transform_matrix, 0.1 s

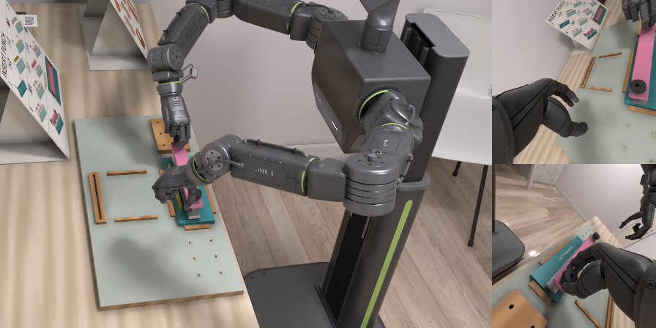R 462 -104 105, 0 0 -100, -17 99 0, 20, tips 13 21 104, 21 54 106, 6 54 105, -9 36 47, -18 35 43. L 532 194 170, 0 0 -100, -79 61 0, 39, tips 12 -14 104, 20 -66 105, 5 -65 105, -9 -34 55, -18 -33 50. Base. Camera 827 1305 1208, -29 -73 -62, -96 26 14
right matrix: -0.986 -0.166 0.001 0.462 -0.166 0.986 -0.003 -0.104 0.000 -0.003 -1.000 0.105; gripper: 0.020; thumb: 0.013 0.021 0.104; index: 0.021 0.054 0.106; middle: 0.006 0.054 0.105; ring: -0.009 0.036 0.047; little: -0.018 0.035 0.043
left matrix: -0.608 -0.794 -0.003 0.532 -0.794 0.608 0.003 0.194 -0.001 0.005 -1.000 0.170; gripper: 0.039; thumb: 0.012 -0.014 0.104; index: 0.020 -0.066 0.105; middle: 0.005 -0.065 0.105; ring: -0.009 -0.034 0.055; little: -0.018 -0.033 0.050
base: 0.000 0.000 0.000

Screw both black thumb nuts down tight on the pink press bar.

right matrix: -0.986 -0.166 0.001 0.462 -0.166 0.986 -0.003 -0.104 -0.001 -0.003 -1.000 0.106; gripper: 0.005; thumb: 0.014 0.034 0.101; index: 0.019 0.044 0.103; middle: 0.005 0.050 0.104; ring: -0.009 0.036 0.046; little: -0.018 0.034 0.043
left matrix: -0.437 -0.899 0.003 0.511 -0.899 0.437 -0.002 0.165 0.000 -0.003 -1.000 0.159; gripper: 0.030; thumb: 0.013 -0.024 0.103; index: 0.020 -0.061 0.105; middle: 0.005 -0.060 0.104; ring: -0.009 -0.034 0.054; little: -0.017 -0.033 0.049
